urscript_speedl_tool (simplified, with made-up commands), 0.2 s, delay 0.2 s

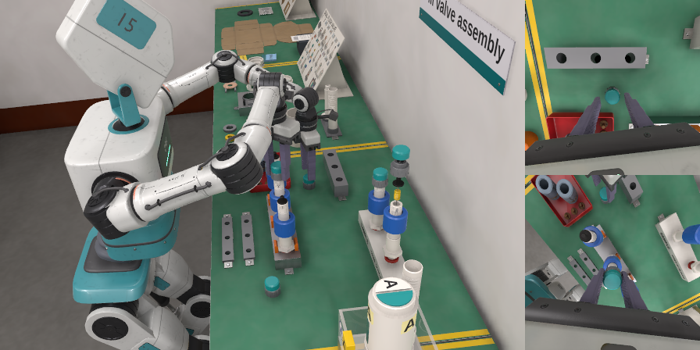R -22 771 1110, 0 100 0, 79 0 -61, 39. L 72 930 1336, 0 100 0, 22 0 -98, 56. Base. Camera 994, -5 57 82, 100 8 0

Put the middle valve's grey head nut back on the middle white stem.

right: speedl(in_tool([0.000, -0.001, 0.013, 0.00, 0.00, 1.40]), a=5)
right: rq_move(190)
left: speedl(in_tool([0.000, 0.000, 0.000, 0.00, 0.00, 0.00]), a=5)
left: rq_move(143)
set_base([0.000, 0.000, 0.00])
